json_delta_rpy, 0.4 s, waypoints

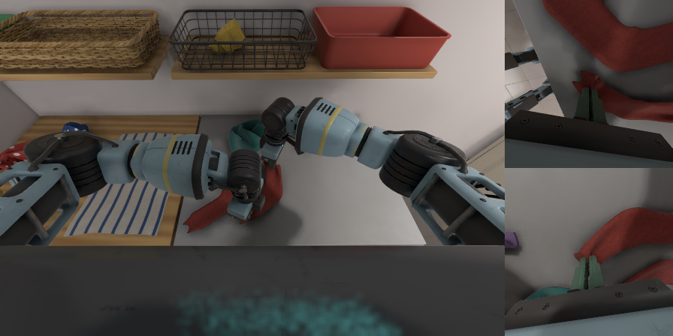R 538 -70 40, 0 -1 -100, -91 41 0, 5. L 357 14 43, 0 -1 -100, 91 -42 0, 3. Base. Head 0 54. Camera 128 0 578, 59 0 -81, 0 -100 0

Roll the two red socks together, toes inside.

{"right": {"position": {"x": -0.7, "y": 43.5, "z": 1.2}, "grip": 0.06}, "left": {"position": {"x": 1.2, "y": 44.1, "z": 0.5}, "rotation": {"roll": 0.1, "pitch": 0.1, "yaw": 0.0}, "grip": 0.05}}
